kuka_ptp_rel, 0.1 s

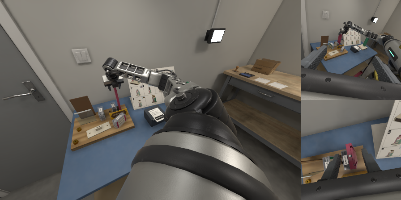R joints 50 65 -40 86 -132 81 51, 532 -516 222, 41 -34 -85, -64 -77 0, 51. L joints 41 54 6 102 -44 89 -32, 375 247 496, 7 -98 -16, -99 -8 7, 110. Torso joints 470. Base. Head -66 37. Camera 76 -79 558, 33 -73 -60, -91 -41 0

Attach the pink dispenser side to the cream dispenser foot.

R: PTP_REL {A1 -0.71, A2 -0.78, A3 -0.42, A4 -1.41, A5 -0.66, A6 -1.60, A7 -0.04}
